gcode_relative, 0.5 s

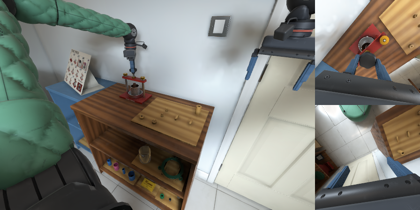R 639 62 1110, 0 0 -100, 0 100 0, 110. L 626 738 1007, 0 0 -100, -69 -73 0, 46. Camera 126 66 1261, 62 57 -54, 68 -74 0

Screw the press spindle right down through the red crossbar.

T2 G91 G1 X-0.2 Y-0.3 Z-12.2 A0.0 B0.0 C0.0 S40.0
